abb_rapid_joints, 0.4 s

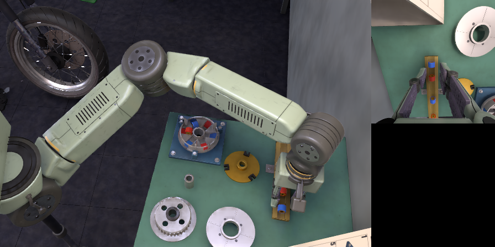R joints -36 112 89 84 68 94 64, 778 -80 936, 0 0 -100, -92 38 1, 30. Torso joints 595. Base. Camera 509 -368 1694, 9 57 -82, 99 -17 -1
MoveAbsJ [-35.8,111.8,88.9,83.7,68.4,93.7,63.7], vmax, fine, tool0;
g_MoveTo 30.5;
Set_torso [595.3];
Set_base [0.0,0.0,0.0];

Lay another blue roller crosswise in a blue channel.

MoveAbsJ [-35.2,110.4,90.4,84.5,69.8,91.6,61.3], vmax, fine, tool0;
Set_base [-0.1,0.1,0.0];
